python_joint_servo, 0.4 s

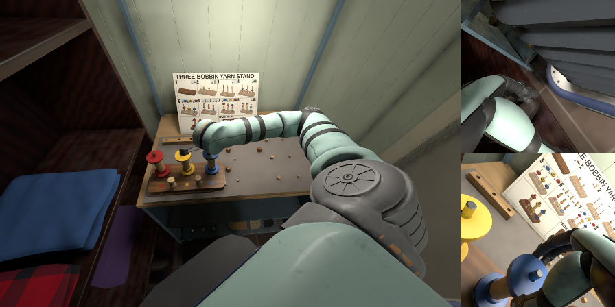R joints 51 57 -56 128 82 -130 147, 426 -215 981, 0 0 -100, 87 -50 0, 51, tips 13 7 105, 20 70 105, 5 70 105. L joints -16 14 -31 42 -37 3 38, 39 247 466, -25 13 -96, -85 44 28, 81, tips 13 10 103, 18 -89 104, 3 -90 105. Torso joints 312. Base. Head -36 48. Camera 85 -46 1436, 50 -39 -77, -58 -81 3
right.servo_j([0.896, 1.003, -0.969, 2.242, 1.439, -2.277, 2.569])
right.gripper.move(0.051)
right.move_thumb(0.013, 0.007, 0.105)
right.move_index(0.020, 0.070, 0.105)
right.move_middle(0.005, 0.070, 0.105)
left.servo_j([-0.278, 0.245, -0.545, 0.728, -0.646, 0.060, 0.662])
left.gripper.move(0.081)
left.move_thumb(0.013, 0.010, 0.103)
left.move_index(0.018, -0.089, 0.104)
left.move_middle(0.003, -0.090, 0.105)
torso.move(0.312)
base.move(0.000, 0.000, 0.000)
head.move(-0.621, 0.836)

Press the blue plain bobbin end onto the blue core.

right.servo_j([0.892, 1.009, -0.963, 2.248, 1.431, -2.262, 2.543])
right.gripper.move(0.056)
right.move_thumb(0.012, 0.004, 0.105)
right.move_index(0.020, 0.072, 0.105)
right.move_middle(0.005, 0.073, 0.105)
